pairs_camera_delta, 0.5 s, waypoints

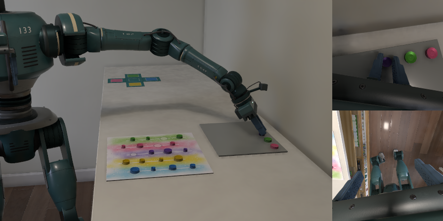R -446 -69 907, 0 95 33, -90 15 -42, 110. L 343 70 1285, 56 82 13, -26 31 -91, 20. Base. Camera 510, 0 -95 -33

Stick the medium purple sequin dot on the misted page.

R: position x=+0 y=+0 z=+0 | L: position x=-20 y=-17 z=-11 rotation rx=+0.0 ry=-0.1 rz=+0.0 grip=-5
